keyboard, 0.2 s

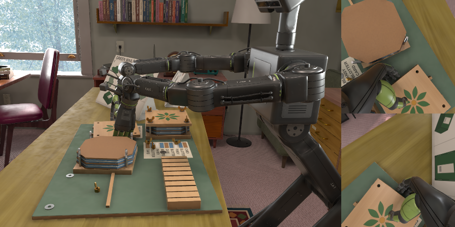R -242 453 1334, -3 75 -66, -30 62 72, 60, tips 15 10 124, 21 84 125, 4 84 125, -13 85 121, -27 87 109. L -206 448 1172, -31 65 70, 2 -73 68, 59, tips 15 -10 124, 21 -84 125, 4 -84 125, -12 -85 122, -28 -87 109. Base. Camera 508, 1 31 95, 100 -2 0

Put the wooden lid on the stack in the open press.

R> d3 f1 s6 L> f1 w7
